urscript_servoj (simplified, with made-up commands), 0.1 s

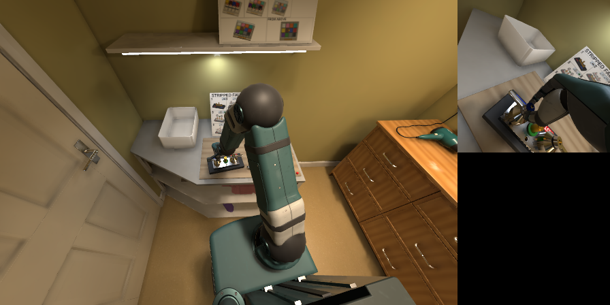R joints -11 31 126 -14 3, 545 113 111, 0 3 -100, 99 15 1, 6, tips 14 31 124, 16 61 125, 7 44 68. Torso joints 655. Base. Head -12 52. Camera 14 157 821, 61 -13 -78, -21 -98 0
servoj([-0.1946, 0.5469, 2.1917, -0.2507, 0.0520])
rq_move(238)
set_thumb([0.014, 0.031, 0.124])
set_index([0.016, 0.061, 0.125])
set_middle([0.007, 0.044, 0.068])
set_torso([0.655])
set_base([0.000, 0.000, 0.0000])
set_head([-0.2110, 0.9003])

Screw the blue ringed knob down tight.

servoj([-0.1648, 0.5634, 2.2671, -0.4220, 0.5121])
rq_move(255)
set_thumb([0.017, 0.043, 0.121])
set_index([0.018, 0.049, 0.121])
set_middle([0.007, 0.044, 0.066])
set_base([0.000, 0.000, 0.0001])
